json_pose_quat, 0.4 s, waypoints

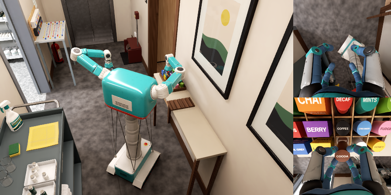R 572 -108 966, -1 0 -100, -100 5 1, 33, tips 0 -23 123, 24 0 122, 0 24 123, -23 0 123. L 267 407 1021, 1 0 -100, 98 -22 1, 60, tips 0 37 124, 37 0 123, 0 -36 123, -37 0 123. Base. Camera -1206 -814 2276, 67 36 -65, 47 -88 -1
{"right": {"position": [0.572, -0.108, 0.966], "rotation": [0.002, 0.689, -0.725, -0.002], "gripper": 0.033, "thumb": [0.000, -0.023, 0.123], "index": [0.024, 0.000, 0.122], "middle": [0.000, 0.024, 0.123], "ring": [-0.023, 0.000, 0.123]}, "left": {"position": [0.267, 0.407, 1.021], "rotation": [0.002, 0.780, 0.625, 0.002], "gripper": 0.060, "thumb": [0.000, 0.037, 0.124], "index": [0.037, 0.000, 0.123], "middle": [0.000, -0.036, 0.123], "ring": [-0.037, 0.000, 0.123]}, "base": [0.000, 0.000, 0.000]}

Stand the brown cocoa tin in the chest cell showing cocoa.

{"right": {"position": [0.573, -0.111, 0.934], "rotation": [-0.005, 0.689, -0.725, -0.001], "gripper": 0.018, "thumb": [0.000, -0.014, 0.119], "index": [0.011, 0.002, 0.117], "middle": [0.002, 0.010, 0.118], "ring": [-0.011, 0.002, 0.118]}, "left": {"index": [0.037, 0.000, 0.124], "middle": [0.000, -0.036, 0.124], "ring": [-0.037, 0.000, 0.124]}}
